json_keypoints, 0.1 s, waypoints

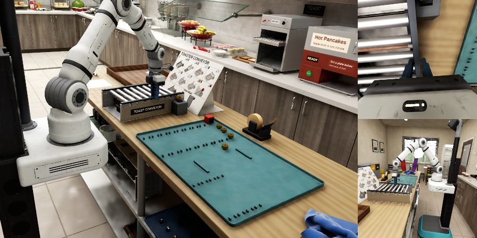R 546 280 110, 0 0 -100, 8 -100 0, 22. Base. Camera -152 -1054 635, 50 77 -39, 85 -52 6
{"arm": {"points": [546.1, 280.0, 229.7, 544.3, 300.8, 109.7, 547.8, 259.0, 109.7]}, "base": [0.0, 0.0, 0.000]}

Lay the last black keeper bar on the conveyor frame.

{"arm": {"points": [546.2, 280.6, 228.8, 544.4, 302.8, 108.7, 548.1, 257.7, 108.8]}, "base": [-0.3, 0.0, 0.000]}
